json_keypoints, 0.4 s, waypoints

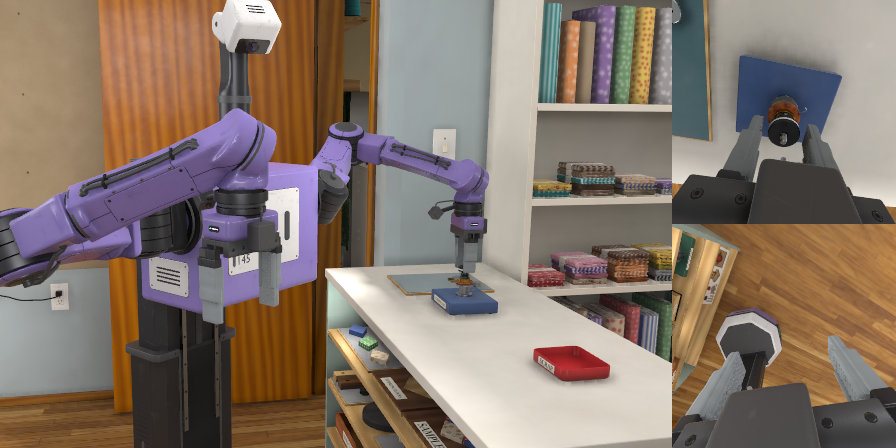R 415 -355 232, 0 0 -100, 0 -100 0, 94. L 276 549 106, 0 0 -100, 74 -67 0, 46. Base. Camera 1087 -1041 506, -59 79 -17, 80 61 1
{"right": {"points": [414.7, -355.3, 351.8, 414.6, -298.1, 231.9, 414.5, -412.1, 231.7]}, "left": {"points": [275.7, 548.8, 225.7, 300.2, 526.6, 105.7, 251.0, 570.6, 105.6]}, "base": [0.0, 0.0, 0.000]}

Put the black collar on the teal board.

{"right": {"points": [414.8, -355.6, 351.7, 414.7, -298.4, 231.8, 414.7, -412.4, 231.6]}, "left": {"points": [275.7, 549.0, 225.1, 293.2, 533.2, 105.1, 258.2, 564.5, 105.1]}}
